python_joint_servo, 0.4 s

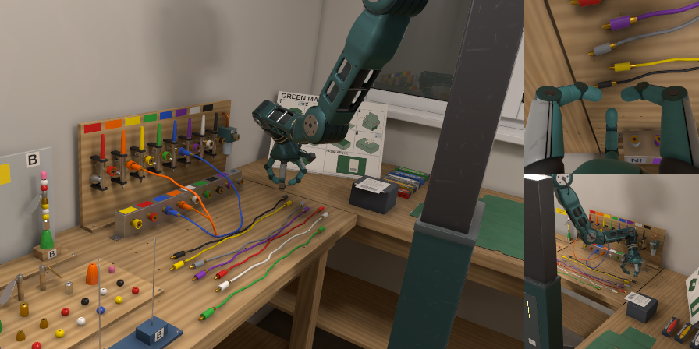R joints 30 20 70 -43 -96 -81, 382 -276 899, -2 -7 -100, 66 75 -6, 31, tips 0 -24 136, 21 12 137, -20 12 137. Torso joints 836. Base. Camera -167 1000 1403, 42 -85 -32, -88 -47 10
arm.servo_j([0.530, 0.342, 1.226, -0.757, -1.676, -1.411])
arm.gripper.move(0.031)
arm.move_thumb(0.000, -0.024, 0.136)
arm.move_index(0.021, 0.012, 0.137)
arm.move_middle(-0.020, 0.012, 0.137)
torso.move(0.836)
base.move(0.000, 0.000, 0.000)

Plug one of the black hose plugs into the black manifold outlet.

arm.servo_j([0.550, 0.375, 1.148, -0.751, -1.687, -1.317])
arm.gripper.move(0.030)
arm.move_middle(-0.020, 0.011, 0.137)
